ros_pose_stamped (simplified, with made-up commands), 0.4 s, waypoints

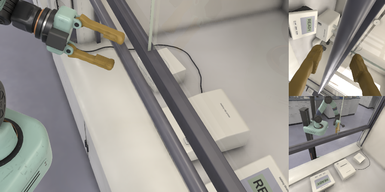R 313 -117 1245, 22 -93 -30, 24 -24 94, 50. Camera -206 -384 1745, 64 23 -73, 39 -92 5
pose: {position: {x: 0.3131, y: -0.1172, z: 1.2455}, orientation: {x: 0.788, y: 0.165, z: 0.015, w: 0.593}}
gripper: {position: 0.0502}

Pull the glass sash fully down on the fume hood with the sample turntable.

pose: {position: {x: 0.3170, y: -0.1351, z: 1.2388}, orientation: {x: 0.788, y: 0.165, z: 0.015, w: 0.592}}
gripper: {position: 0.0102}
